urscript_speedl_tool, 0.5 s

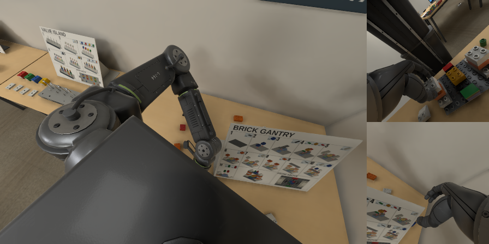R 524 296 111, 0 100 0, 46 0 89, 44, tips 13 11 104, 20 67 105, 6 67 105, -8 34 55, -18 33 50. L 28 565 32, -2 100 -3, 41 4 91, 26, tips 14 -19 104, 20 -58 105, 6 -59 105, -8 -36 47, -18 -35 42. Base. Camera 1422, 0 88 48, 100 0 0

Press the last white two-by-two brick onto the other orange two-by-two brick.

speedl(in_tool([0.000, 0.000, 0.000, 0.00, 0.00, 0.00]), a=5) # right
rq_move(116) # right
set_thumb([0.000, 0.000, 0.000]) # right
set_index([0.000, 0.000, 0.000]) # right
set_middle([0.000, 0.000, 0.000]) # right
set_ring([0.000, 0.000, 0.000]) # right
set_little([0.000, 0.000, 0.000]) # right
speedl(in_tool([-0.008, 0.001, 0.017, -0.04, 0.00, 0.00]), a=5) # left
rq_move(219) # left
set_thumb([0.000, 0.000, 0.000]) # left
set_index([0.000, 0.000, 0.000]) # left
set_middle([0.000, 0.000, 0.000]) # left
set_ring([0.000, 0.000, 0.000]) # left
set_little([0.000, 0.000, 0.000]) # left
set_base([0.000, 0.000, 0.000])
